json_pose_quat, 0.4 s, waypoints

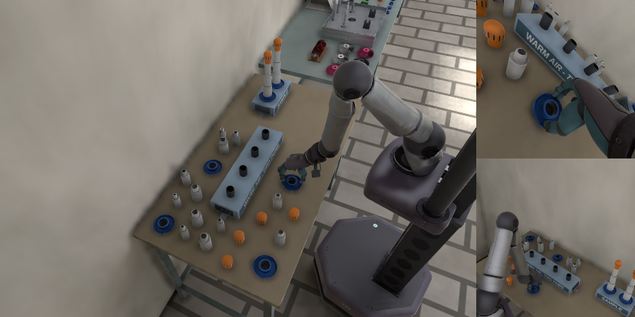R 408 165 783, 0 0 -100, 92 40 0, 57, tips 15 11 124, 24 83 125, 6 83 125, -10 40 66, -22 39 60. Base. Camera 15 886 1884, 44 -47 -77, -77 -64 -6
{"arm": {"position": [0.408, 0.165, 0.783], "rotation": [0.002, -0.550, -0.835, 0.001], "gripper": 0.057, "thumb": [0.015, 0.011, 0.124], "index": [0.024, 0.083, 0.125], "middle": [0.006, 0.083, 0.125], "ring": [-0.010, 0.040, 0.066], "little": [-0.022, 0.039, 0.060]}, "base": [0.000, 0.000, 0.000]}

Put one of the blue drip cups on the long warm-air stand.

{"arm": {"position": [0.408, 0.166, 0.772], "ring": [-0.010, 0.041, 0.066], "little": [-0.021, 0.039, 0.059]}}
